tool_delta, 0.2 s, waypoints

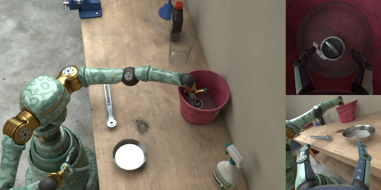R -201 1455 674, 68 7 73, 70 24 -67, 83, tips 0 -50 96, 0 49 97. L 305 1510 990, 39 92 -4, -11 1 -99, 62, tips 0 37 96, 0 -37 97. Camera 1567, 3 83 56, 100 -3 0

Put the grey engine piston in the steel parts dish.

R500500500500500500500 L497499508500500500501t500500500i500500500
